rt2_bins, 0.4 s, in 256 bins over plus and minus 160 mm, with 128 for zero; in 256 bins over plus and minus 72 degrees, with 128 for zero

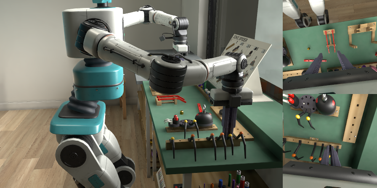R 496 -275 49, -1 1 -100, 100 2 -1, 7. L 410 192 137, 0 0 -100, -2 100 0, 64. Base. Camera 161 -1146 497, 4 95 -31, 100 -5 -2

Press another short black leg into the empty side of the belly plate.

0 128 129 164 128 128 127 255 128 128 128 128 128 128 128 128 128 128
